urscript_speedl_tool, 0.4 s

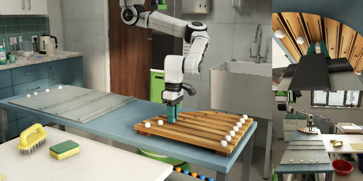R 149 425 1106, 0 100 0, 55 0 84, 21. Base. Camera 470, 0 27 96, 100 0 0

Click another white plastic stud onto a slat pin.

speedl(in_tool([0.000, 0.000, 0.000, 0.00, 0.00, 0.00]), a=5)
rq_move(165)
set_base([0.000, 0.000, 0.000])
